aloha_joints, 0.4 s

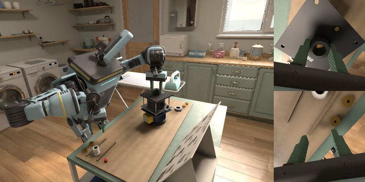R joints 144 79 -105 139 99 -92 -79, 342 -326 88, 0 0 -100, -67 -74 0, 49. L joints 144 1 -93 61 112 -100 -21, 547 -21 239, 0 1 -100, -99 -14 0, 38. Torso joints 361. Base. Camera 931 -845 633, -49 78 -39, 86 52 -5
[2.520, 0.016, -1.621, 1.064, 1.953, -1.745, -0.361, 0.34, 2.511, 1.385, -1.835, 2.420, 1.726, -1.606, -1.374, 0.45, 0.361, 0.000, 0.000, 0.000]

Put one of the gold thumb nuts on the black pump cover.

[2.519, 0.017, -1.620, 1.064, 1.953, -1.746, -0.364, 0.25, 2.463, 1.566, -1.852, 2.461, 1.637, -1.620, -1.480, 0.38, 0.361, 0.000, 0.000, 0.000]
